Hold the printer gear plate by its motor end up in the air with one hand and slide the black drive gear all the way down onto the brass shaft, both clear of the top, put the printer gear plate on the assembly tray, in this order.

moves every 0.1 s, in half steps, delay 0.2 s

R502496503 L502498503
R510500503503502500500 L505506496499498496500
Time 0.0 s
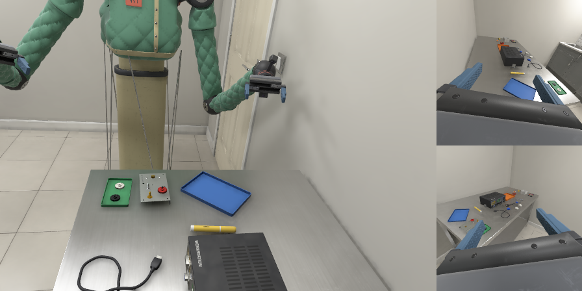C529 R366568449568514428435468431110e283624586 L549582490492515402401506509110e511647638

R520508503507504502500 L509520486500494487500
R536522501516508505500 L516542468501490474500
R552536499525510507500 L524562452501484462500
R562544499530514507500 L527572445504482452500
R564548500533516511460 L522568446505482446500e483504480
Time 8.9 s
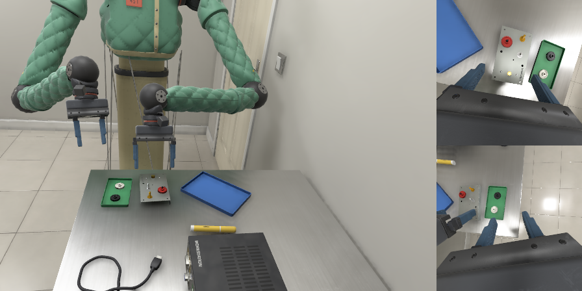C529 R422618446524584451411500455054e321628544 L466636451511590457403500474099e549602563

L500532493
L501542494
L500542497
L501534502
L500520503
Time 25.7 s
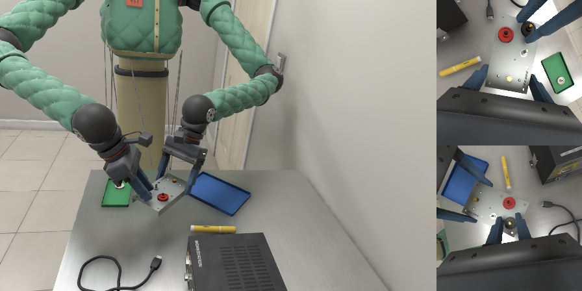C529 R472623402554584505510500400027e345563481 L484628418478590462413500550083e559580551

hold
R500498503500500500510
R500498503500500500507
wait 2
R498488501
R498470501
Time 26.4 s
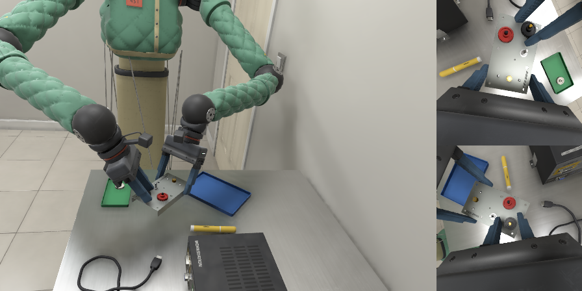C529 R472623402554584506510500400034e346563481 L484628418478589461414500550083e559580551

R497456502 L491496504500490500500
R495450504 L474498509500474500500
R491454502 L465498516500458500500
R484460499 L469498523500450500500
R477468499 L489498528500446500500
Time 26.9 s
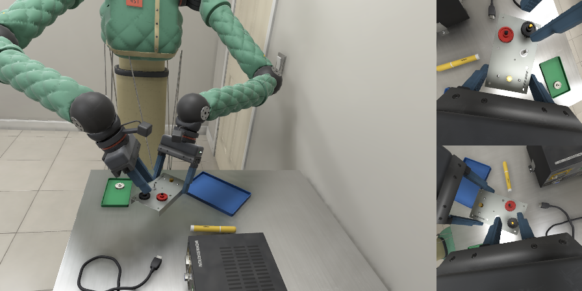C529 R472614402554584505510500400034e343559480 L480628420484590458406500535083e556582550

R473474500 L507500537500444500500
R469478498 L524504542500444500500
R468480497 L536506545500446500500
R465482496 L551508549499444498500
R463486497 L559508553499444498500
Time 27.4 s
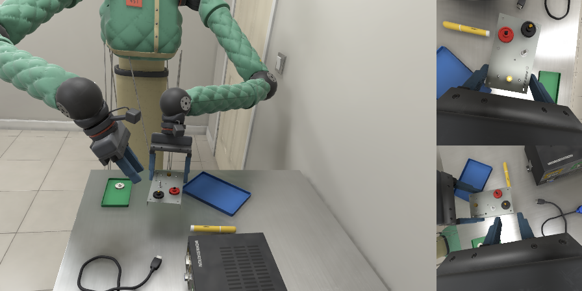C529 R464609401554584505510500400034e337556480 L482630428506590456401500486083e555589554

R463490497 L564512552500444500500
R464492499 L565514551500444500500
R466494498 L564520550500444500500e517498513
R470494500 L560522548500444500500e527472500
R474496499 L558524542500446500500e526460488
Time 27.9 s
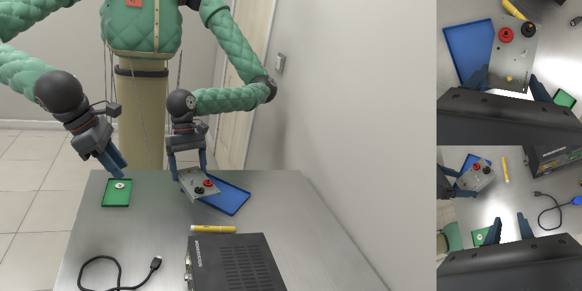C529 R455607400554584505510500400034e330556482 L498634441526590464420499440083e559594563

R480496500 L550528538502446499500e517462483
R486498501 L534526529502454499500e507466475
L520518520500464500500e501470472
L511510512500478500500e498474474
R500496503 L506506508500488500500e495480476
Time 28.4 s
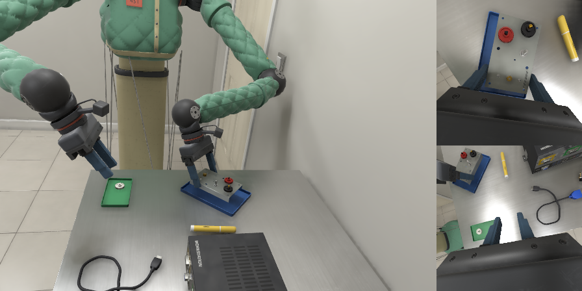C529 R450607399554584506510500400034e326555482 L509641449539589479453499412083e565584561

L502498503500494500500e491488482
Le489496486
hold
L500494503499500498500
hold
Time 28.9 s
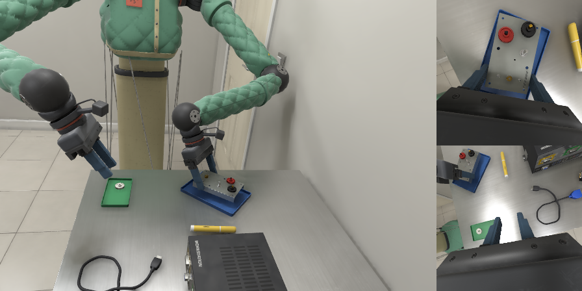C529 R450606399554584506510500400034e326555483 L509643450540590481459500409083e566581559

hold
hold
L500508503
L500520503500502497500
L500524503
L501516502
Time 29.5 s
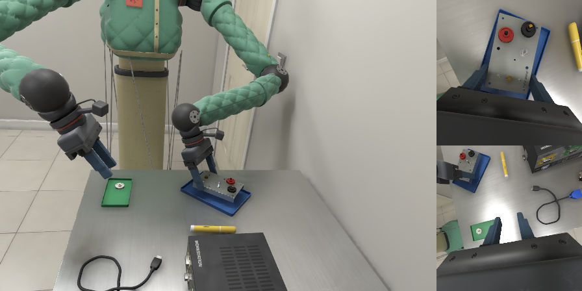C529 R450606399554584506510500400034e326555483 L509645450541589481458500409083e566582559

L501510504
L500504503
L500500503
hold
hold
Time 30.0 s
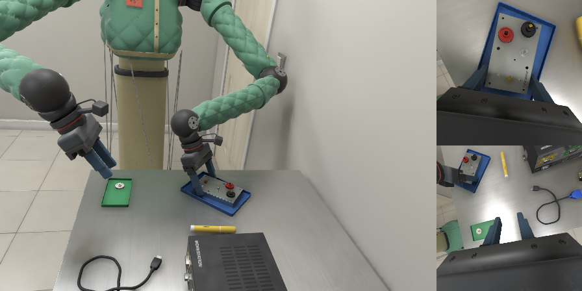C529 R450606399554584506510500400034e326555482 L509648450541589481458500409083e565583559

L500496503
hold
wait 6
L500496503500500500510
hold
hold
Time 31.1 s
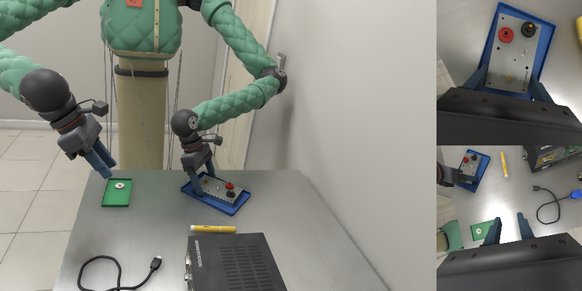C529 R450607399554584506510500400034e326555482 L509648450541589481458500409083e565583559

hold
L501494502
L500484500
L496468501
L483444497
L468426494e487474465
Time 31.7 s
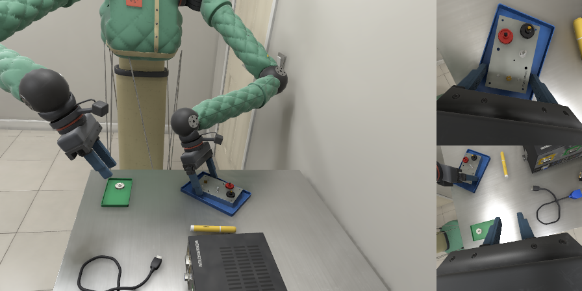C529 R450607399554584506510500400034e326555483 L509645450541589481458500409093e565582559

L449422488e481452444
L442430486e475450439
L446448488e473454443
L462472493e478464457
L482484496e484478472
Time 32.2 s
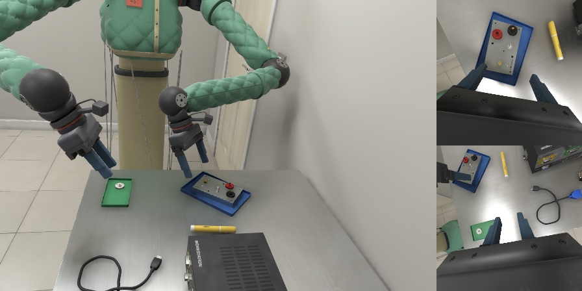C529 R450607399554584506510500400034e327555482 L497629447542589481458500409093e563571549

Le488494487
hold
hold
hold
L500498503
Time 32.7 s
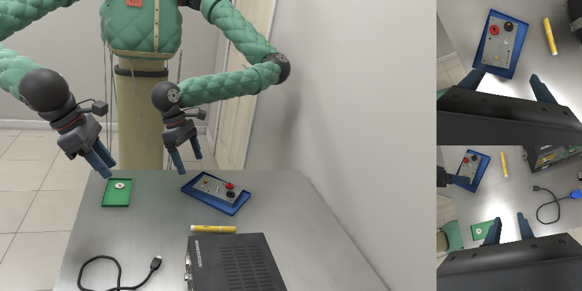C529 R450606399554584506510500400034e326555483 L495627446541589481458500409093e562568546

hold
hold
hold
hold
hold
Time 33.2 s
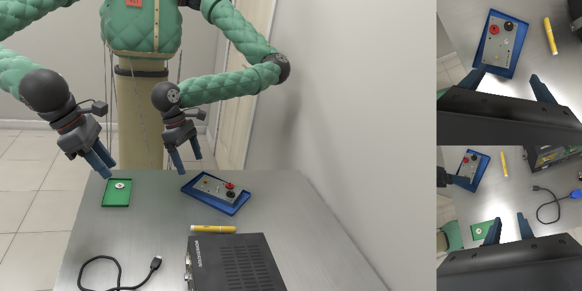C529 R450607399554584506510500400034e326555483 L495627446541589481458501409093e562568546

hold
hold
hold
hold
hold
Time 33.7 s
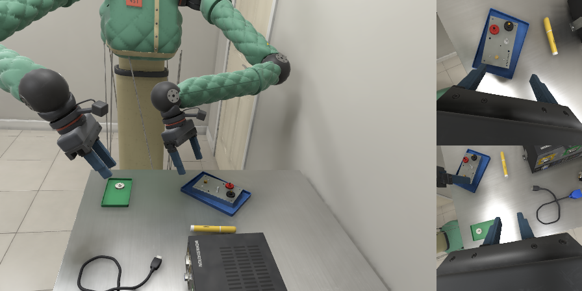C529 R450607399554584506510500400034e326555483 L495627446541589481458501409093e562568546

done
